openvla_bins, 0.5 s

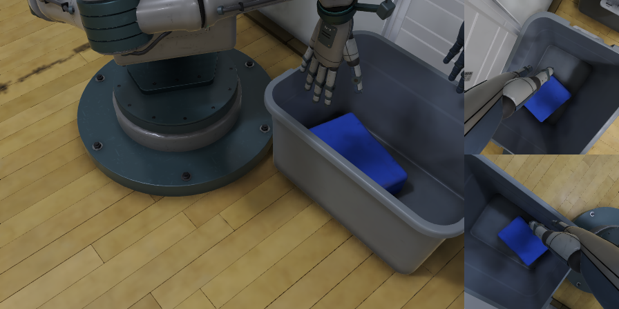R 236 -182 916, 63 4 77, -50 78 37, 44, tips 69 88 87, 34 142 89, 6 152 94, -22 144 89, -48 120 78. L 377 -133 884, -71 59 37, -60 -25 -76, 44, tips 69 -88 87, 34 -142 89, 5 -153 93, -22 -143 90, -48 -121 78. Camera 994, 0 -61 -79

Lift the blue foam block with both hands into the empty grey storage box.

done
